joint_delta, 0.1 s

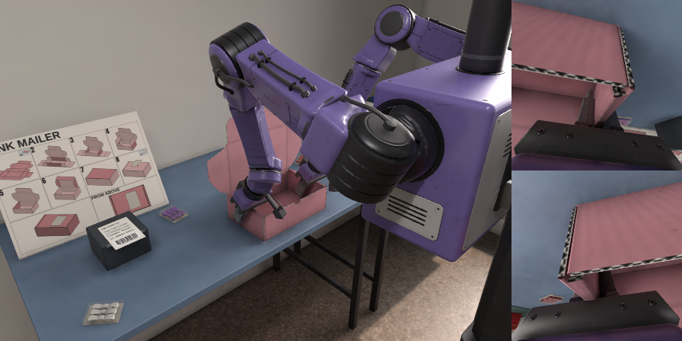R joints 113 1 22 102 45 32 -60, 532 -117 23, 47 0 -88, 1 100 0, 13. L joints 115 2 22 103 41 33 -59, 538 119 34, 51 0 -86, 0 100 0, 13. Torso joints 761. Base. Camera -207 669 650, 69 -56 -46, -64 -76 -3

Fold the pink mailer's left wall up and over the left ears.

R491504504500461522521491 L492500498492504493498498 B500500500
